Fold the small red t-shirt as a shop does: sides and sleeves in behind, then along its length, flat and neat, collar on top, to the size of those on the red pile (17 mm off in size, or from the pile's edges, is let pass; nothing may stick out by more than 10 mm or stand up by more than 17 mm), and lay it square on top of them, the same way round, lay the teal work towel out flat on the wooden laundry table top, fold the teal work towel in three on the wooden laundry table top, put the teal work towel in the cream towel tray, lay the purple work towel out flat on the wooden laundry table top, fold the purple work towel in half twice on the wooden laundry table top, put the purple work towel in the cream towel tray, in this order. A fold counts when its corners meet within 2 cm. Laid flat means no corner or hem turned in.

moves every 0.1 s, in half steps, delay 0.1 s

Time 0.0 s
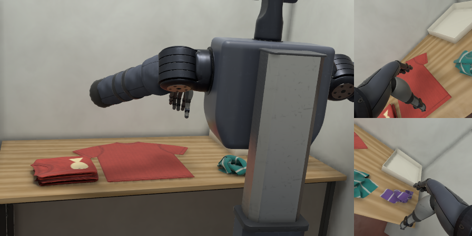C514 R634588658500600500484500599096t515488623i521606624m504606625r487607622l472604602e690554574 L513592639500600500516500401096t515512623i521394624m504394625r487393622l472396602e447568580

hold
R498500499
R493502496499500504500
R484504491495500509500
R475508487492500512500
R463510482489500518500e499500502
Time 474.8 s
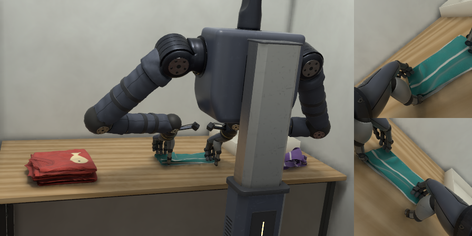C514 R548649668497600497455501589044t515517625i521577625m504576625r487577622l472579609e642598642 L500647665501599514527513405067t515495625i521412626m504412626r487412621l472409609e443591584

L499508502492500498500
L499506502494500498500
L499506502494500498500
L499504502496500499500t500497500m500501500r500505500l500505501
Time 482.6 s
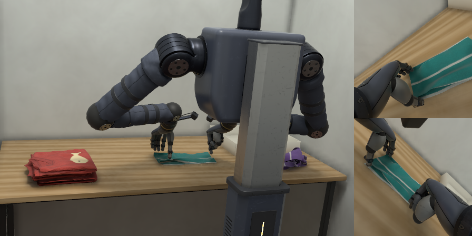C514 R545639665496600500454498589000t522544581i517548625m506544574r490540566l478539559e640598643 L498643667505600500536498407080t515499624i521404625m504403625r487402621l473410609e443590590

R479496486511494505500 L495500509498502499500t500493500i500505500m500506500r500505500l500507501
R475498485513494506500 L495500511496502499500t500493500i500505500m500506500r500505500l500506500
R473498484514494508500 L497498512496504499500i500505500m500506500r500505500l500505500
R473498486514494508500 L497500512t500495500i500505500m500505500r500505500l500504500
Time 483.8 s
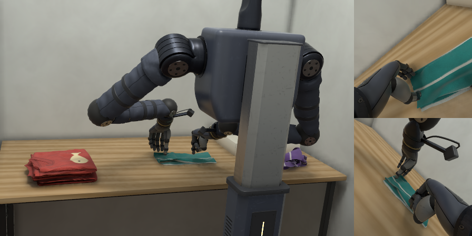C514 R526638658480594527444467576000t521544580i517548625m506544574r490540566l478539559e630605637 L495643673506600492531491405045t516482624i521422625m504423625r487421621l473429609e443587596

R461510491510492509500 L495500509498502499500t499497500i500505500m500504500r500505500l500505500
R460512493511492507500 L495500509496502501500t499496500i500505500m500504500r500505500l500505500
R460514495510492509500e475506500 L495502511496502501500i500505500m500504500r500505500l500505500
R459516497508492508500 L497502512498502499500t500496500i500505500m500504500r500505500l500505500
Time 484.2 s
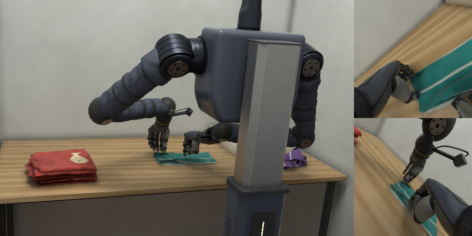C514 R517641657473591532442458569000t521544580i517548625m506544574r490540566l478539559e625607636 L494643675505599489529488405035t515478624i521429625m504428625r487427621l473435609e444587597

R459516497508494508500 L497500510498502499500t500496500i500505500m500504500r500505500l500505500
R465516499509494506500 L496500507498502499500t500496500i500505500m500504500r500505500l500505500e497490510
R471512498507494506500 L496500505498502499500t500496500i500505500m500504500r500505500l500505500
R482508499 L499500504t500496500i500505500m500504500r500505500l500505500
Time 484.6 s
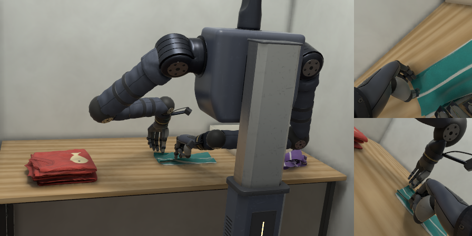C514 R510644657468587536441452565000t521544580i517548625m506544574r490540566l478539559e621609635 L494643677505599488528487405026t515474624i521434625m504432625r488433621l472441609e443586599

R490506499501498502500 Lt500496500i500505500m500504500r500505500l500505500
R496502499 L499498502t500496500i500505500m500504500r500505500l500504500
Lt500495500i500505500m500504500r500505500
Lt500495500i500506500m500504500r500505500
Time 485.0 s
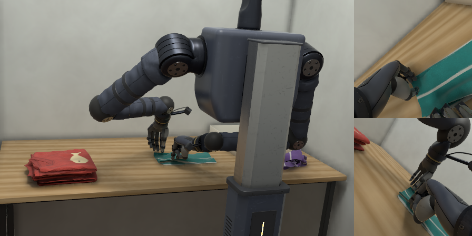C514 R507644656466586537441450563000t521544580i517548625m506544574r490540566l478539559e619609635 L494643677506599488528487405015t515469624i521441626m504438625r487440622l472447609e443585599

R500500500 Lt500495500i500506500m500504500r500505500
Lt500495500i500506500m500504500r500505500
Lt500495500i500505499m500504500r500505500
Lt500495500m500504500r500505500
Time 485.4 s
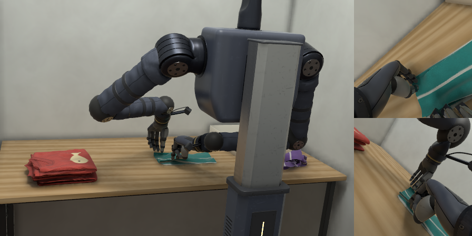C514 R507644656466587536441450563000t521544580i517548625m506544574r490540566l478539559e619609635 L494643677506599488528487405003t515463624i521448626m504443625r487446622l472447609e443585599

R497506503 L500506500t500495500m500504500
R496514507 L499512502t500495500m500504500
R495518509 L500516500i500501500m500504500
R496520505 L500518500t500494498i500503499m500501500
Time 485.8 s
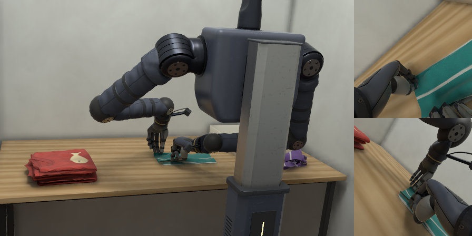C514 R507647658466586536441450563000t521544580i517548625m506544574r490540566l478539559e618609635 L494645677505599488528487405000t515459625i521448626m504448625r487449622l472447609e444586599

R497518503 L500516500i500504499
R498514501 L500514500t501495498
R499510502 L500510500
R502508501 L500508500
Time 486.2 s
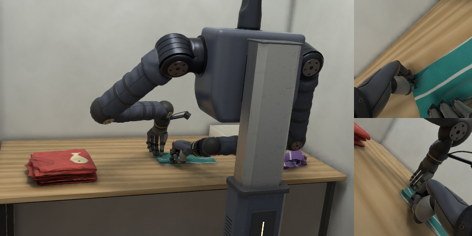C514 R506650658466586536441450563000t521544580i517548625m506544574r490540566l478539559e618610634 L493648677505599488528487405000t515458624i521448626m504447625r487449622l472447609e445587599

Lt501488496i499509497m500502499r500504500l500504500
R500502500 L502504501t503475489i498515494m500506497
Lt505466481i498520490m500508495
L500502500t506468482i499521490m501507496
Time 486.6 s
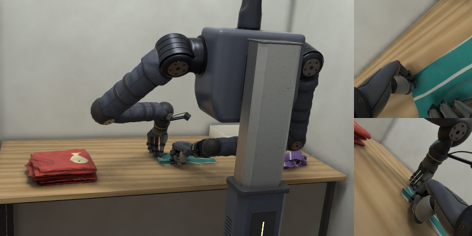C514 R506651658466586537441450563000t521544580i517548625m506544574r490540566l478539559e618610634 L494649678506599488528487405000t513455623i518448626m504449624r487453622l472450609e445587599

hold
hold
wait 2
L499500502
L496500505
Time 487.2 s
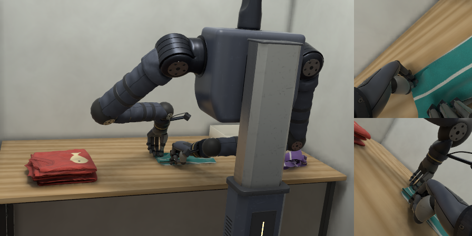C514 R506651658466586537441450563000t521544580i517548625m506544574r490540566l478539559e617610634 L494649677505599488528487405000t514453623i522449626m505449624r487453622l472451609e445587599

L496500507
L496500507
Ri500499500 L496502507
L496500507
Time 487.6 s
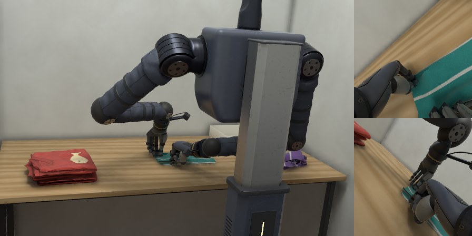C514 R506651658466586537441450563000t521544580i517548625m506544574r490540566l478539559e617610634 L493649679505599488528487405000t514453623i522449626m505449624r487453622l472451609e445587599

L496500507
L496500507
L498500506
L499500504
